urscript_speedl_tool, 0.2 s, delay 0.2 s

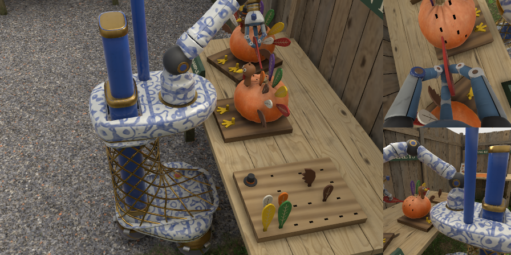R 297 982 1613, 11 81 -58, -76 44 48, 1, tips 0 -8 143, 8 7 144, -7 -1 142. Base. Camera 1230, 0 68 73, 100 0 0

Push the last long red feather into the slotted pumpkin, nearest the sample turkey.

speedl(in_tool([0.002, 0.017, 0.022, 0.00, 0.00, 0.00]), a=5)
rq_move(215)
set_thumb([0.000, 0.000, 0.000])
set_index([0.000, 0.000, 0.000])
set_middle([0.000, 0.000, 0.000])
set_base([0.000, 0.000, 0.00])
